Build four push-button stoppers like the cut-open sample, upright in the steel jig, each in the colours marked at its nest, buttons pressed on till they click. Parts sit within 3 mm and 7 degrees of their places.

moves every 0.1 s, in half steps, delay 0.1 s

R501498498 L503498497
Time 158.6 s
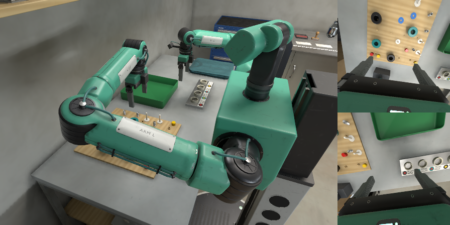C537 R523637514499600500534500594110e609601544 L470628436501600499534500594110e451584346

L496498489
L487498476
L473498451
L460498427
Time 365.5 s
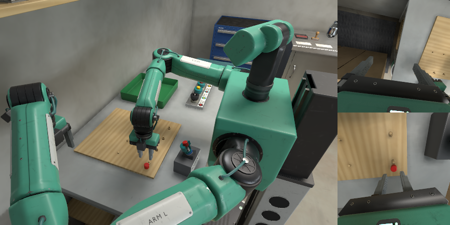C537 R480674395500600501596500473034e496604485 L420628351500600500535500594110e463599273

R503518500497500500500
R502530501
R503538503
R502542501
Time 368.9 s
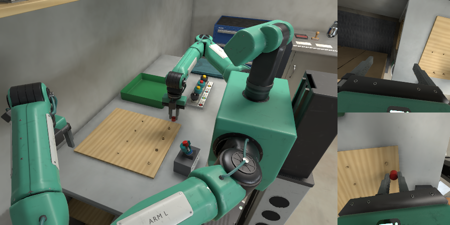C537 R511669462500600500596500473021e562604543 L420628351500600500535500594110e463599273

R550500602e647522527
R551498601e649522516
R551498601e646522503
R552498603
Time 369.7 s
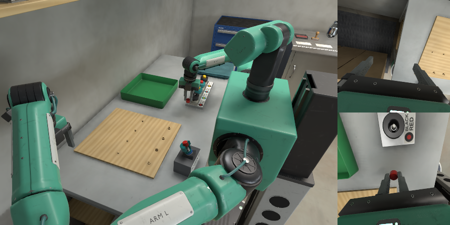C537 R532669505499600499596500473021e622615541 L420628351500600500535500594110e463599273

R549498597
R540498580
R529498556
R514498530
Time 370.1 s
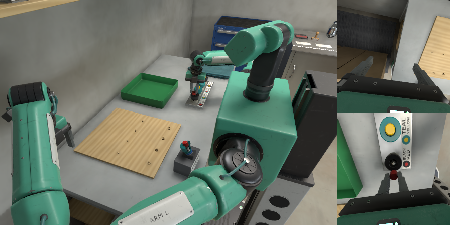C537 R542669524499600499596500473021e635618535 L420628351500600500535500594110e463599273

R505498512
R502498501
hold
hold
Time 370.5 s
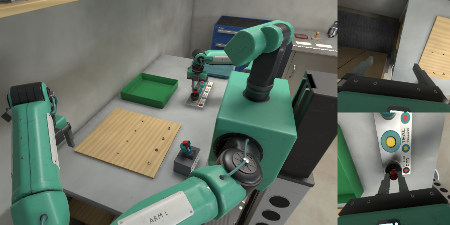C537 R543669527500600500596500473021e636618534 L420628351500600500535500594110e463599273

hold
hold
R500498497
R498498496
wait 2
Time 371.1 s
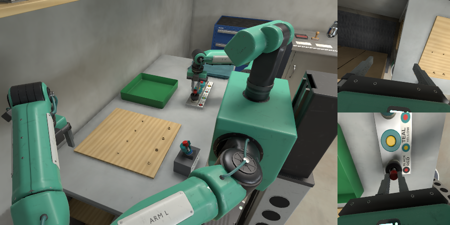C537 R542669526500600500596500473021e636617535 L420628351500600500535500594110e463599273

hold
R503508500
R503516500
R503520500
R503518500
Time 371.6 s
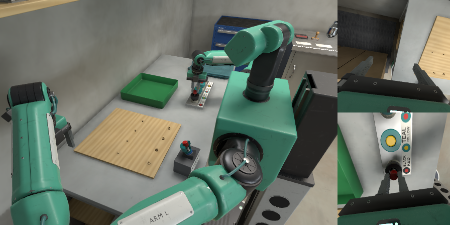C537 R542672527500600500596500473021e636617534 L420628351500600500535500594110e463599273

R501518498
R501520498
R501518498
R501518498
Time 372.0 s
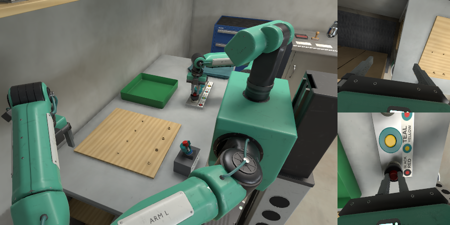C537 R543675527500600500596500473021e636617535 L420628351500600500535500594110e463599273

hold
R501516498
R501508498
R501500498e498510499
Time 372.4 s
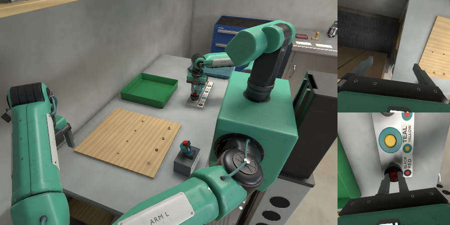C537 R543675527500600501596500473021e636617535 L420628351500600500535500594110e463599273

R501498498e500508500
hold
hold
hold
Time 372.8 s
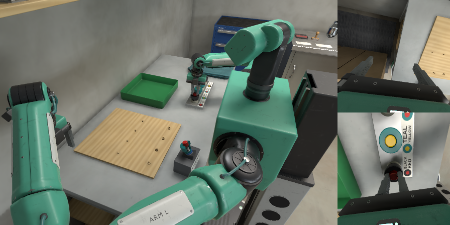C537 R543675527500600500596500473021e636618534 L420628351500600500535500594110e463599273

R501498498500500500539
hold
hold
hold
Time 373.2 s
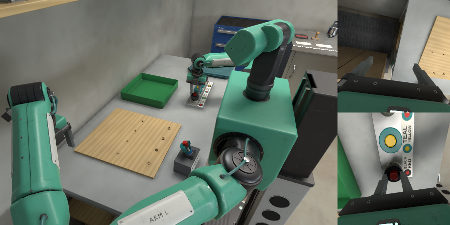C537 R543675527500600500596500473055e636618534 L420628351500600500535500594110e463599273

R501496498
R501482498
R503462497
R505436491
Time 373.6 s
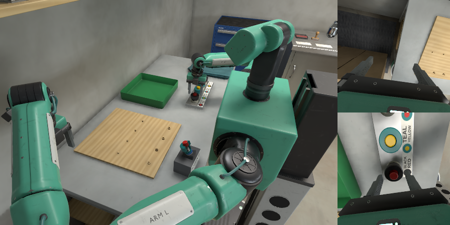C537 R543673527500600500596500473060e636618534 L420628351500600500535500594110e463599273

R509416484
R516408472
R521412466
R516432472
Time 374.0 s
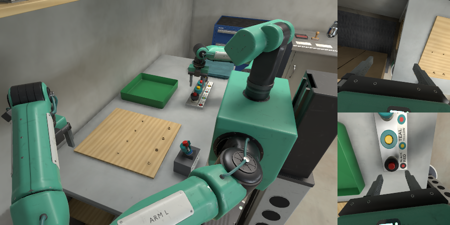C537 R545656523499600500596501473060e636618534 L420628351500600500535500594110e463599273

R507454485e484502507
R503478497
hold
R501498498
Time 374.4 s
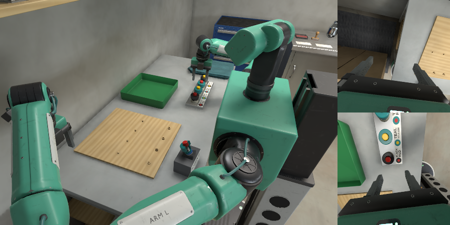C537 R546648520500600500596500473060e635619535 L420628351500600500535500594110e463599273

hold
R501498498
hold
hold
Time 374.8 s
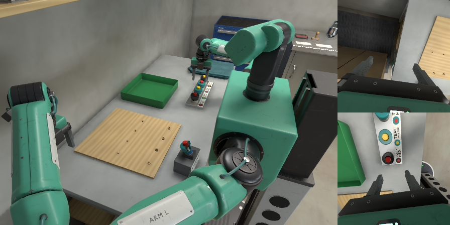C537 R546647520500600500596500473060e635619535 L420628351500600500535500594110e463599273

hold
hold
hold
hold
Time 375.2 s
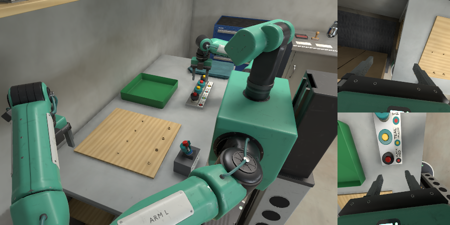C537 R546647520500600500596500473060e635619535 L420628351500600500535500594110e463599273

hold
hold
hold
hold
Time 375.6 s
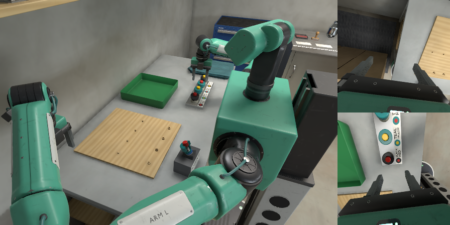C537 R546647520500600500596500473060e635619535 L420628351500600500535500594110e463599273

done
